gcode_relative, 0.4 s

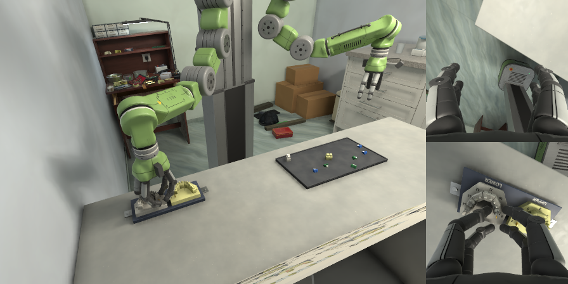R 326 -607 43, 0 1 -100, -14 99 1, 17, tips 18 -16 147, 18 17 147, -18 12 145, -18 -12 145. L 399 380 122, 0 0 -100, 23 -97 0, 126, tips 18 74 147, 18 -74 147, -18 -74 147, -18 74 147. Base. Camera 843 -742 504, -73 47 -50, 57 81 -7

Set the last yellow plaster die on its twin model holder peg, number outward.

T1 G91 G1 X0.4 Y0.1 Z4.5 A0.0 B0.0 C0.0 S17.1
T1 M100 (middle) 0.0 2.0 0.8
T1 M100 (ring) 0.0 -2.0 0.8
